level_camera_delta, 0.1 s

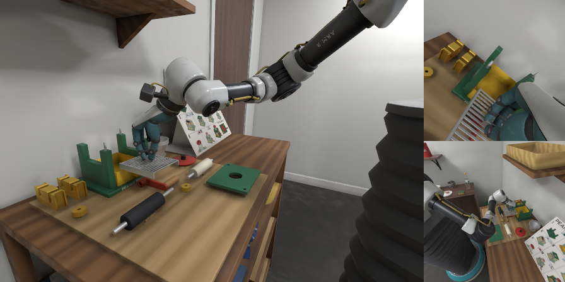R -161 192 491, -1 100 1, -91 -1 42, 0, tips 15 40 124, 24 55 125, 5 54 126, -10 42 56, -22 42 51. Base. Camera 303, 1 29 96, 100 -2 0

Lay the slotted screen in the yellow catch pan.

R475500513502498501500t502518493i498492496m500490495r500501499l501500500 B500500500
